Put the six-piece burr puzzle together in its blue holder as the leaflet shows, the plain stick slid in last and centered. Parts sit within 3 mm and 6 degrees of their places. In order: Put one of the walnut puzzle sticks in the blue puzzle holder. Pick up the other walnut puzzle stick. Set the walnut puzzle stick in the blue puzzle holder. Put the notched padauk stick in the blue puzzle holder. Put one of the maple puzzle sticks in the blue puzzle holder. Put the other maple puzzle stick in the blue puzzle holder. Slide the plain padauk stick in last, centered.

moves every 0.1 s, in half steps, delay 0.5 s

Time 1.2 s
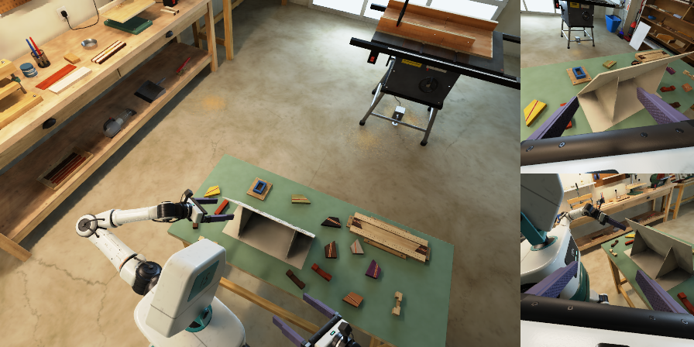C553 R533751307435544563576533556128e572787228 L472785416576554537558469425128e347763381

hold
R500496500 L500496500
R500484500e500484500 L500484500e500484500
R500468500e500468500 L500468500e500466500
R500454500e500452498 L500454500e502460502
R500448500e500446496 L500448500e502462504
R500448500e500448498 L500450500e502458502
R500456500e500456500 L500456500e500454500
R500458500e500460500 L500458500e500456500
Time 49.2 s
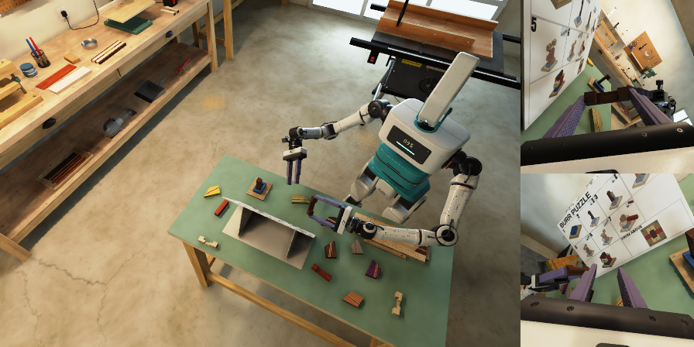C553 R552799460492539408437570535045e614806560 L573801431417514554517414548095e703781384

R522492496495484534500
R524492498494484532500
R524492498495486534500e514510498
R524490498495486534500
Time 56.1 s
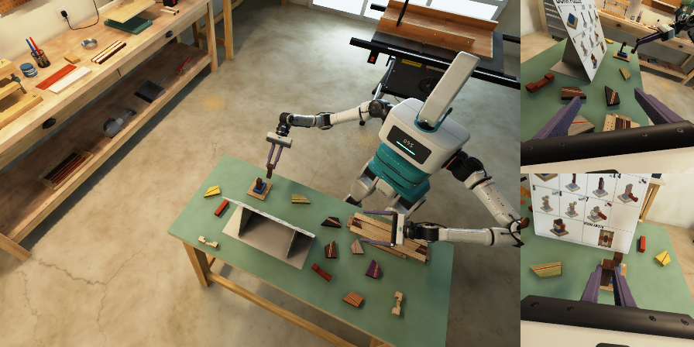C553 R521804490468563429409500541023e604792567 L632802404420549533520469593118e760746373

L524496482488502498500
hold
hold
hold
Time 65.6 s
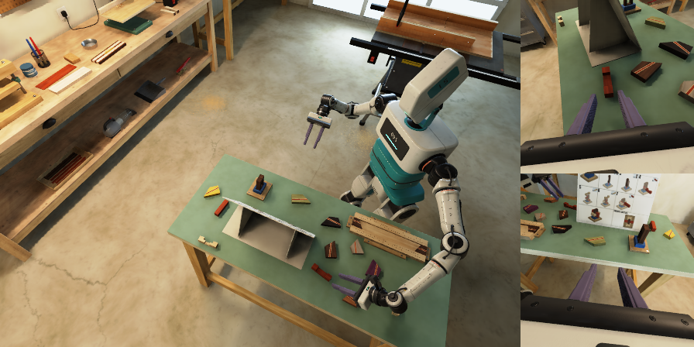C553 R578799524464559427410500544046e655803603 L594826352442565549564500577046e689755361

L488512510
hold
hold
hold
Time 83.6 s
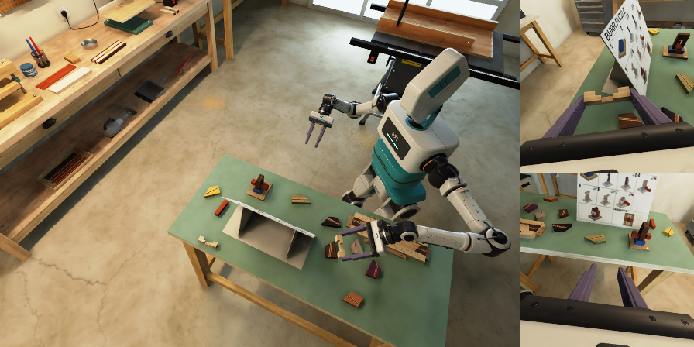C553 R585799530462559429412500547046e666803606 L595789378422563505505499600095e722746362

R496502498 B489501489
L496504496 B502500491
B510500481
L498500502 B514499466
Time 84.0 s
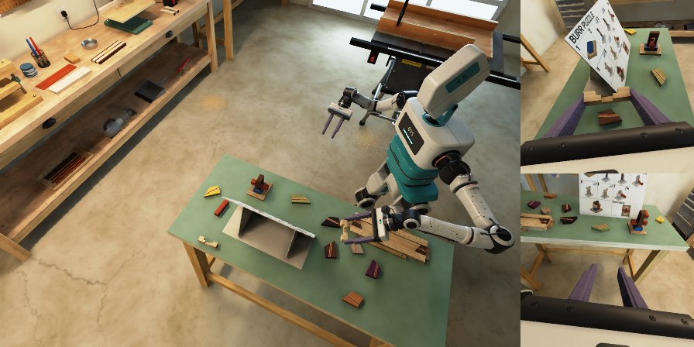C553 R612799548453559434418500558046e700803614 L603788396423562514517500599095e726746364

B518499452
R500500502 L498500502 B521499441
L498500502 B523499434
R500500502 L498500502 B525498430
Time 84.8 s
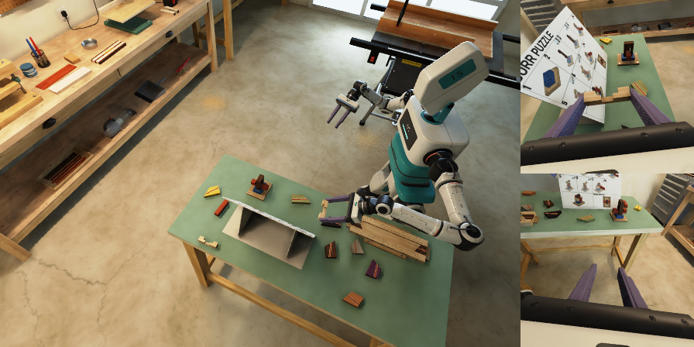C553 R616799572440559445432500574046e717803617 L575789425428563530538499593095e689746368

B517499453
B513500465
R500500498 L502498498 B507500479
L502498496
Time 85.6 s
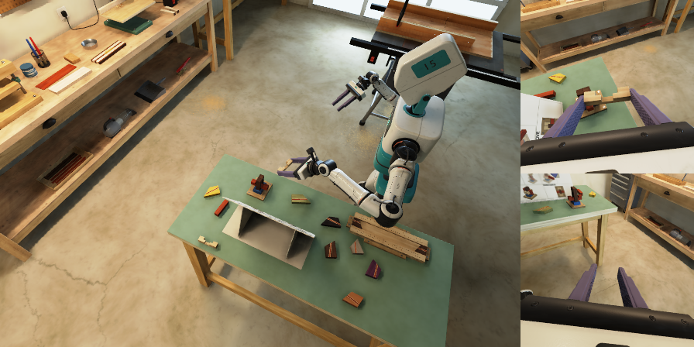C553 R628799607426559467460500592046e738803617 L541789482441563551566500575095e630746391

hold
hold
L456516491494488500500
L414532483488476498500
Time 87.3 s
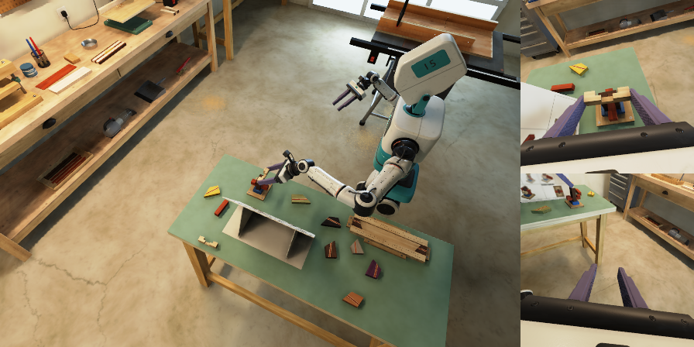C553 R628799606426559468460500592046e737803617 L515804476432567528544508589095e613750403

L496504494502500500500
L498506494510500496500
L498510496516500494500
L498512498512500496500
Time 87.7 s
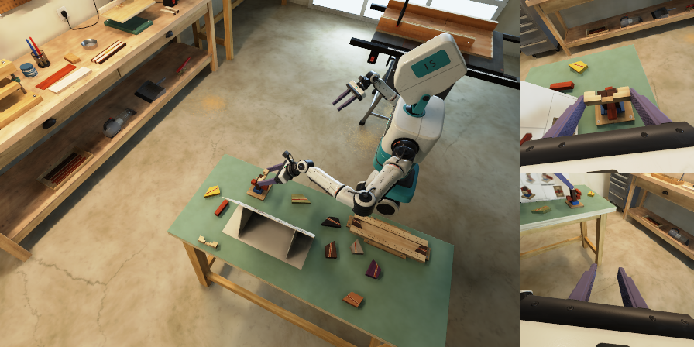C553 R628799606426559468460500592046e737803617 L515807476432568526544509590095e613751404

L500514502
hold
L500504500
hold
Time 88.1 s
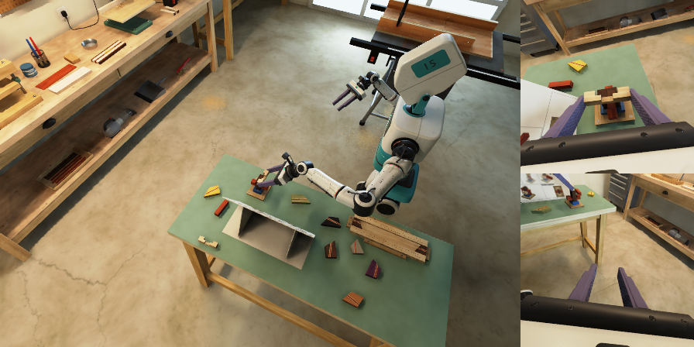C553 R628799606426559468460500592046e737803617 L515808475433568530544504590095e614751403

hold
L500516500498498498500
L500532500
L498536502
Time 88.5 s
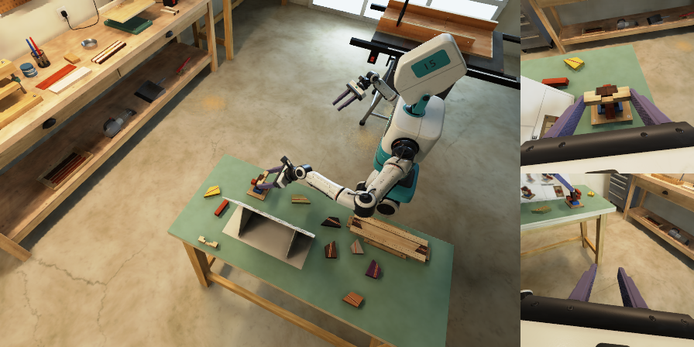C553 R628799606426559468460500592046e737803617 L515810475434568532544500590095e614751403

L498528502
L496518502
L496510502
L498506502
L498506500
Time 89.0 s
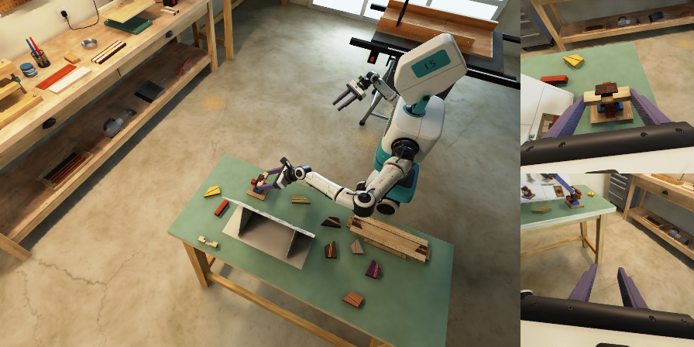C553 R628799606426559468460500592046e737803617 L515815475435569531543500590095e612753404

L500508500
L500512500e498498502
L500512500e498498502
L500512500e498500502
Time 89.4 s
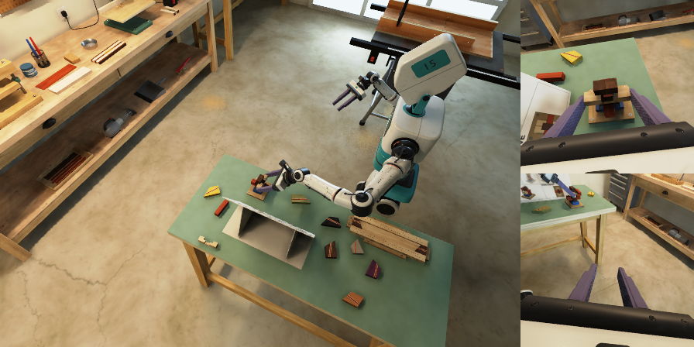C553 R628799606426559468460500592046e737803617 L514819476434569531543500590095e612754405

L502510500
L500506498
hold
hold
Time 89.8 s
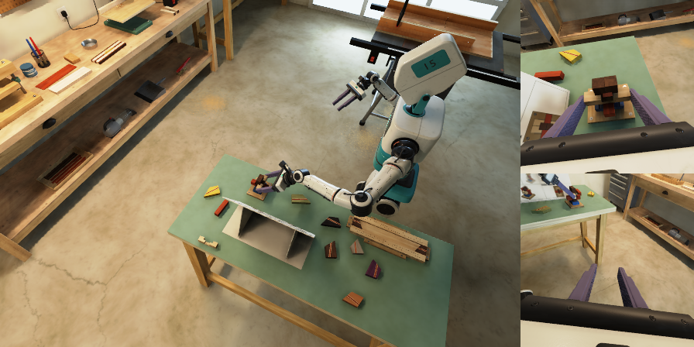C553 R628799606426559468460500592046e738803617 L514821476434569531543500590095e611754405

L500502500
hold
L500502500500500498523
hold
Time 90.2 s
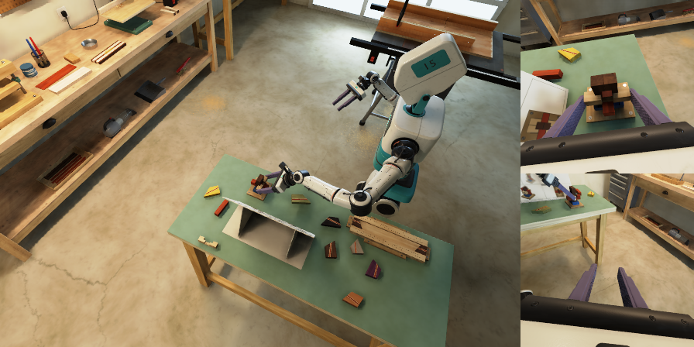C553 R628799606426559468460500592046e738803617 L514822476434569531543500590095e611754406

L500502500500500500500
hold
hold
hold
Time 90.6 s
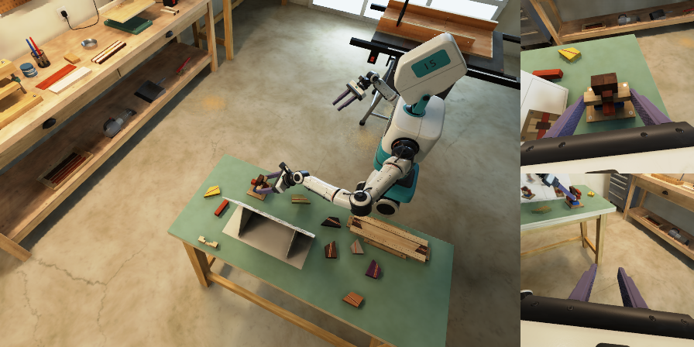C553 R628799606426559468460500592046e738803617 L514822476435569531543500590095e611754406

hold
hold
L514484496
L530470492500502500500
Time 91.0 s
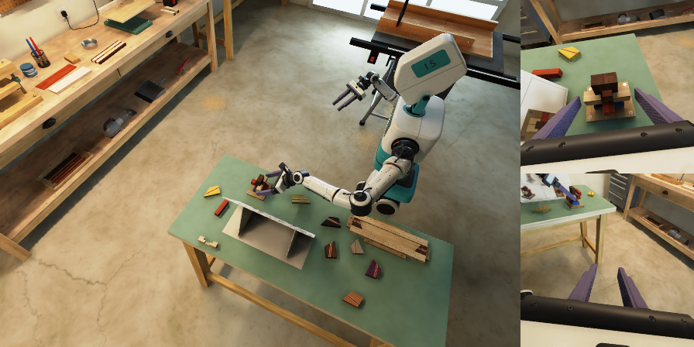C553 R628799606426559468460500592046e738803617 L514823476435569531543500590118e611754406

L544462495500506500500
L552460507502512502500
L560464529504522502500
L567468547504530502500
L569474557504534502500
L571478559504536502500
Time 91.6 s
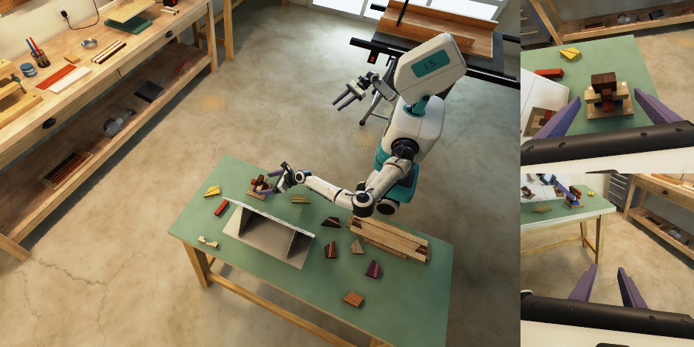C553 R628799606426559468460500592046e738803617 L519819474435569532544500590118e615752401

L573480557504534504500
L575480555504534504500
L577480551504534502500
L581480549506536502500
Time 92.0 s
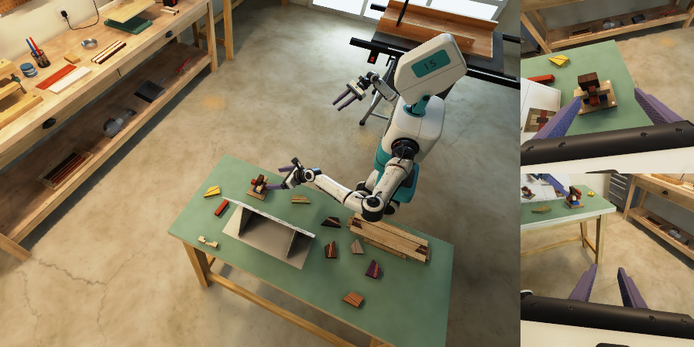C553 R628799606426559468460500592046e738803617 L532811482440567545559499581118e622749396

L583480545506536502500
L585480543504534502500
L581482537504532502500
L572484531504528502500
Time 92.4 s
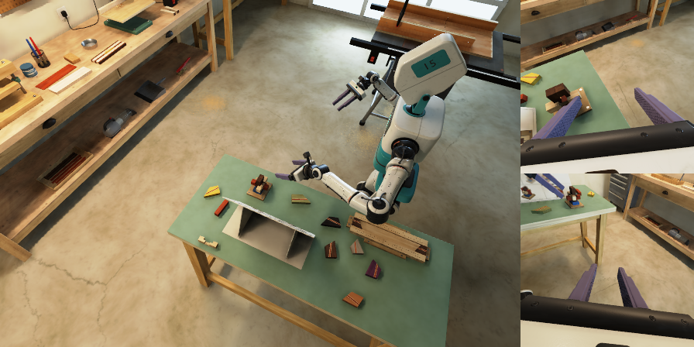C553 R628799606426559468460500592046e738803617 L549806494452564560578499563118e625748394

L562486525504524502500
L550490519502520502500
L528494510500512500500
L510498504
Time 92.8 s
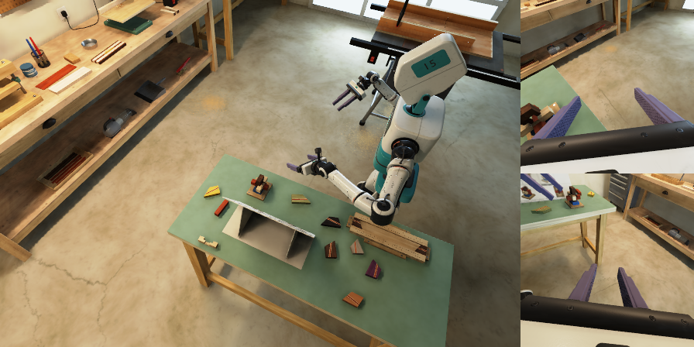C553 R628799606426559468460500592046e738803617 L567802503468561573591499541118e629747392

hold
L500500500
hold
B502500500
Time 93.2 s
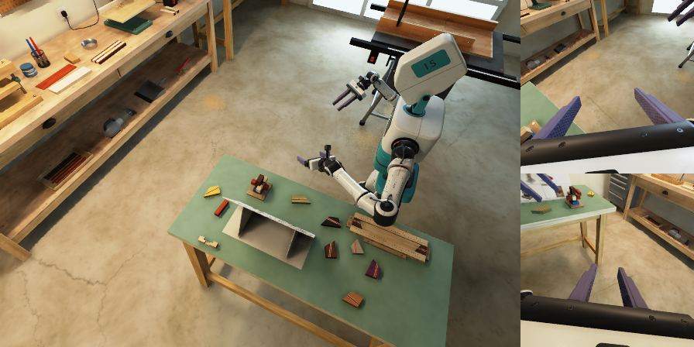C553 R628799606426559468460500592046e738803617 L579799508480559578597500525118e630747391

B507500500
B513500501
B518500501
B523500501
B528500501
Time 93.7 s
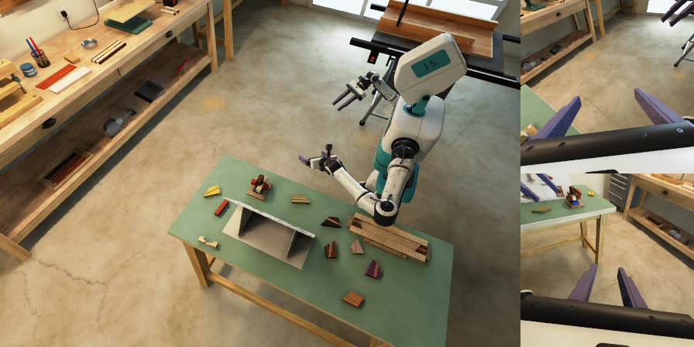C553 R628799606426559468460500592046e737803617 L580799508481559578597500524118e630747391

B533500501
B538500501
B542500501
B546500501
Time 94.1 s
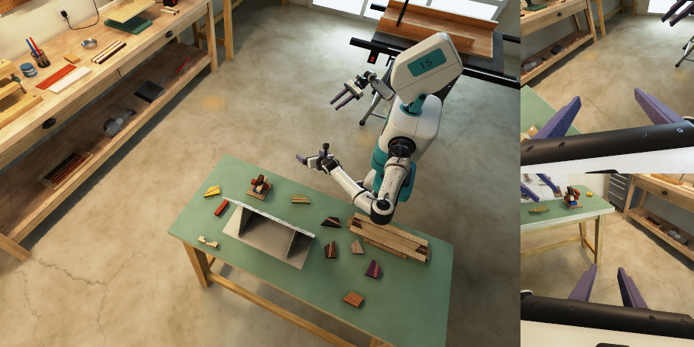C553 R622799609426559467460500591046e730803621 L574799511480559578597500525118e623747394

B550500501
B554500502
B558500502
B561500502
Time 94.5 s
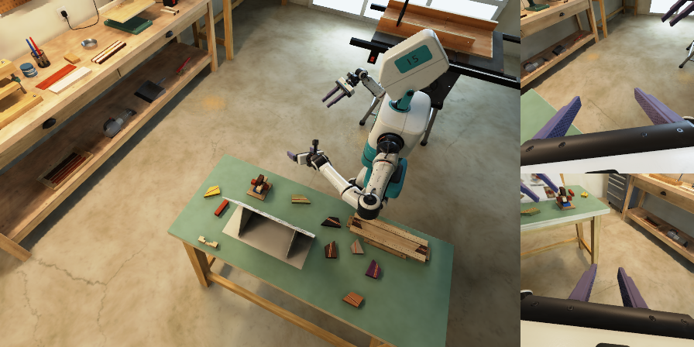C553 R608799615426559467459500591046e715803628 L560799517480559578597500525118e609747401

B563500502
B566500502
B568500502
B570500502
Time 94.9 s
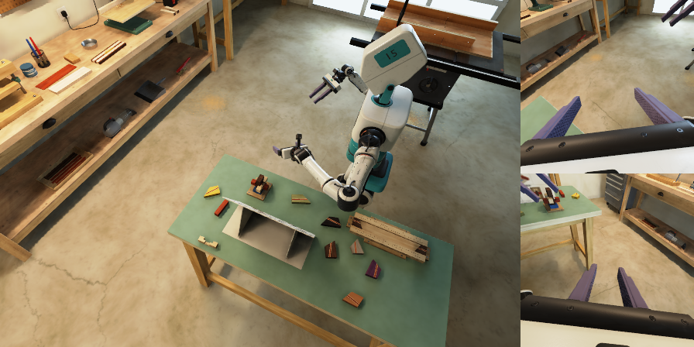C553 R587799625426559467459500591046e694803638 L540799526480559578597500525118e588747411

B572500502
B573501502
B573501502
B573500502
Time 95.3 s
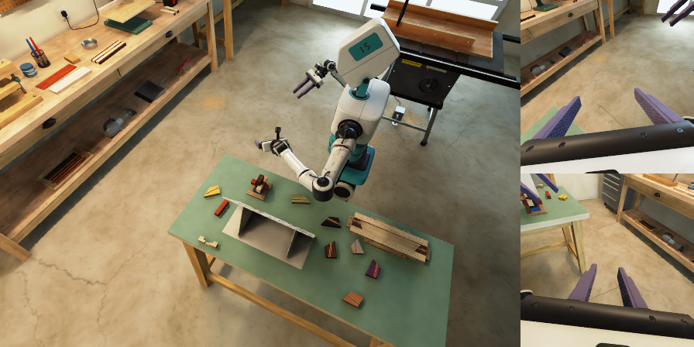C553 R561799636426559466458500591046e667803651 L514799537479559578597500526118e563747423

B574500502
B574500502
B573500503
B571500503
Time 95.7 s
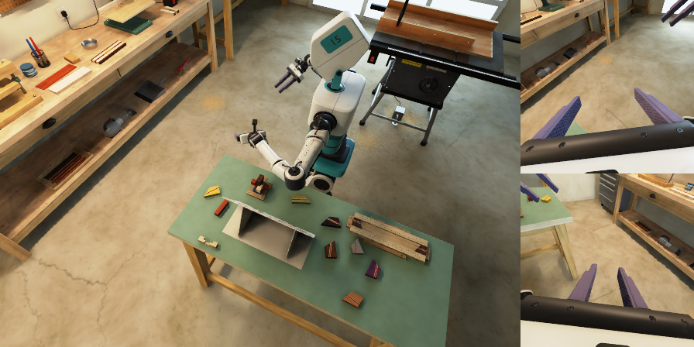C553 R531799649427559466458500591046e637803664 L485799550479559578596500526118e535747436

B570500502
B568500502
B566500502
B563500502
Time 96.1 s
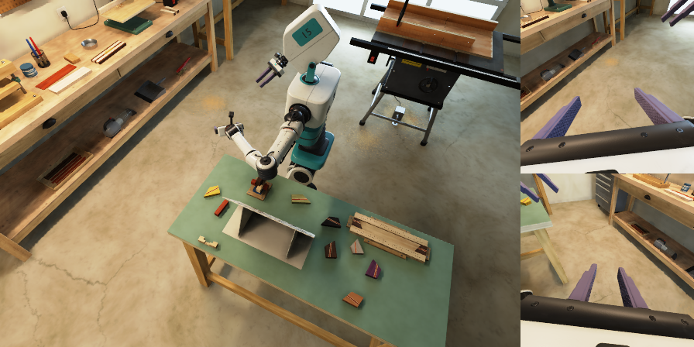C553 R501799662427559465457500590046e607803678 L456799563478559578596500527118e506747449

B560500502
B557500502
B554500501
B550500501
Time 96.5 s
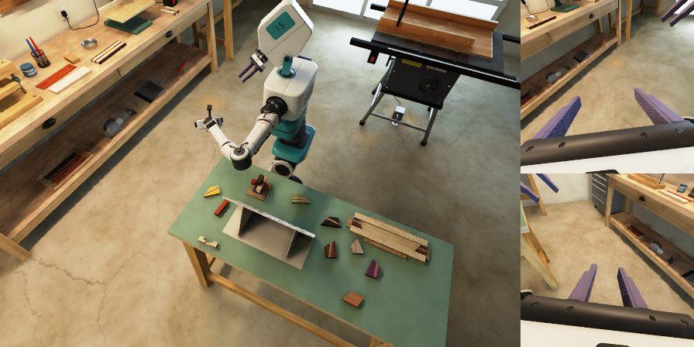C553 R472799674427559465456500590046e578803691 L428799574478559577596500528118e479747461

B546500501
B542500501
B537500501
B533500501
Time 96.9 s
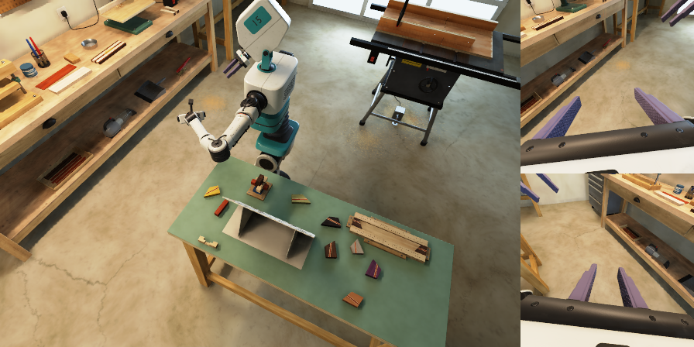C553 R448799684427559464456500590046e555803701 L404799584477559577596500528118e457747470

B528500501
B523500501
B517500501
B512500501
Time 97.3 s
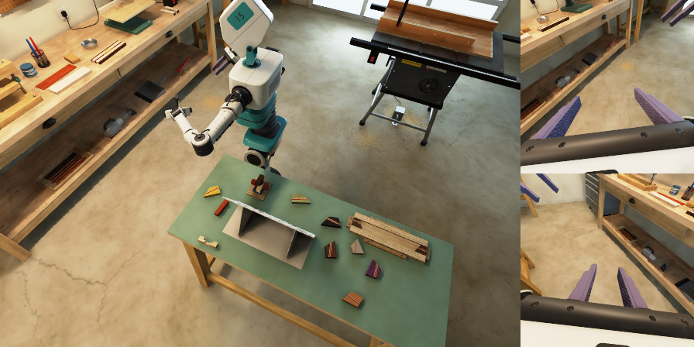C553 R429799692428559464456500590046e537803709 L386799592477559577596500529118e440747478

B507500500
hold
hold
hold
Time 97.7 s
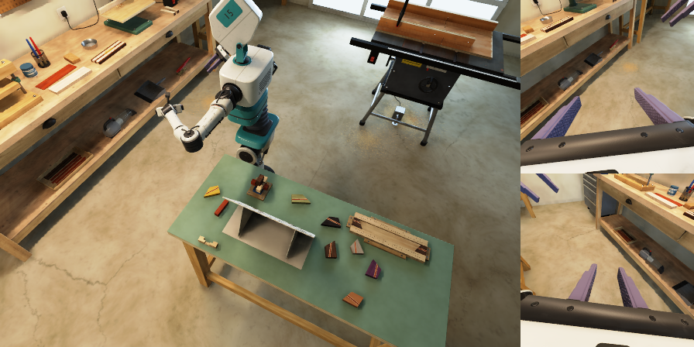C553 R418799697428559464455500589046e527803713 L375799596477559577596500529118e430747482

hold
hold
hold
B503500504
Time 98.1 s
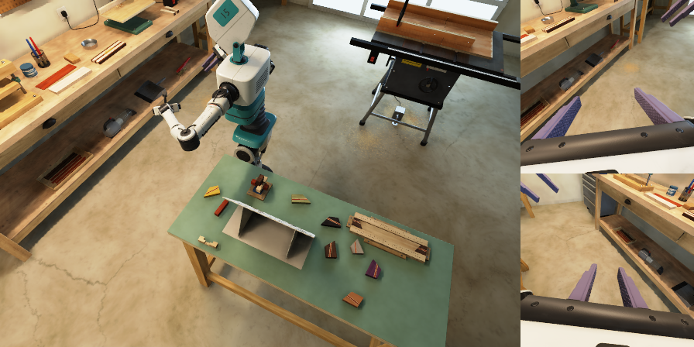C553 R416799698428559464455500589046e526803714 L373799597477559577596500529118e429747482

B509500510
B515500516
B520500522
B525501528
